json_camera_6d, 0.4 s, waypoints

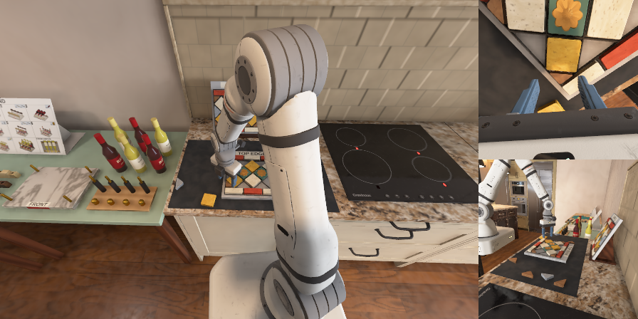R -50 82 771, 0 66 75, 80 45 -39, 58. Base. Camera 1603, 0 -66 -75
{"arm": {"position": [-0.050, 0.082, 0.771], "rotation": [0.594, -0.605, 0.531, 0.805, 0.450, -0.387], "gripper": 0.058}, "base": [0.000, 0.000, 0.000]}

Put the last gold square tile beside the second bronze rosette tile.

{"arm": {"position": [-0.116, 0.129, 0.740], "rotation": [0.237, -0.730, 0.641, 0.972, 0.180, -0.154], "gripper": 0.058}, "base": [0.000, 0.000, 0.000]}
